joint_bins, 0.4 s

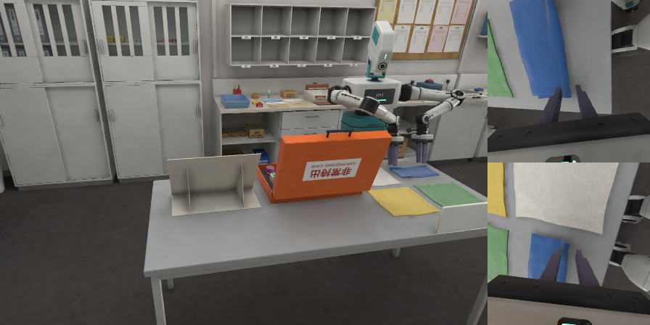R joints 93 -5 -115 112 -112 74 33, 321 53 38, 28 0 -96, -96 0 -28, 34. L joints 88 69 -122 143 45 -69 -5, 321 253 38, 29 0 -96, -96 0 -29, 34. Torso joints 340. Base. Camera 1871 -1205 823, -89 19 -41, 20 98 1

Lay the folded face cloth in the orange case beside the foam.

137 150 160 113 190 131 71 67 163 121 155 106 234 106 82 68 128 128 128 128
